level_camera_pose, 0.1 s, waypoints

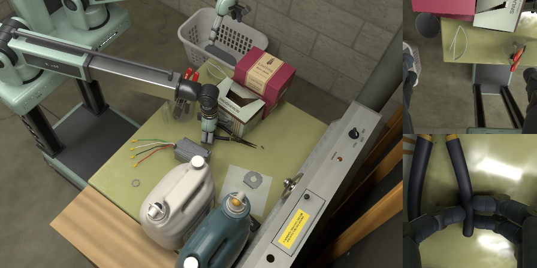R 59 1250 738, 7 100 -5, -30 -3 -95, 5, tips 0 -13 129, 12 10 131, -12 9 130. L 96 933 976, 1 100 0, -60 0 -80, 126, tips 0 75 145, 12 -74 147, -12 -74 147. Camera 1256, 2 86 51, 100 -2 0
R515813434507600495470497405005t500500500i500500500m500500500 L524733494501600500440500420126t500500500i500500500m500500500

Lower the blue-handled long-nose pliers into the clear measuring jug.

R515812434509599494471497404000t500518487i500484490m500486492
